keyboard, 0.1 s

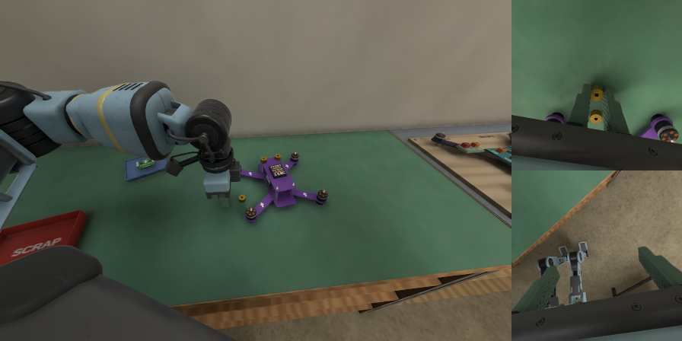R 394 171 20, 0 100 0, 95 0 -33, 110. L -79 356 268, 0 100 -1, -7 0 100, 17. Base. Head 19 44. Camera 377, 0 69 72, 100 0 0

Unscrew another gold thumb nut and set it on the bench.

L> f2 x5
